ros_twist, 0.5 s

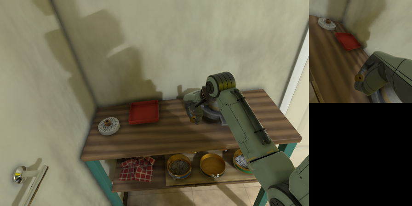R 484 -240 74, -1 0 -100, 89 -46 -1, 13, tips 19 34 148, 21 77 150, 8 54 76, -13 52 68. Base. Camera 190 276 647, 55 -56 -62, -78 -61 -14

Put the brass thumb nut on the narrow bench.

twist: {linear: {x: 0.002, y: 0.005, z: -0.098}, angular: {x: -0.01, y: 0.00, z: -0.08}}
gripper: {position: 0.000}
thumb: {thumb_x: 0.002, thumb_y: -0.001, thumb_z: 0.000}
index: {index_x: 0.000, index_y: 0.000, index_z: 0.000}
middle: {middle_x: 0.000, middle_y: 0.000, middle_z: 0.000}
ring: {ring_x: 0.000, ring_y: 0.000, ring_z: 0.000}
cmd_vel: {linear: {x: 0.000, y: 0.000}, angular: {z: 0.000}}
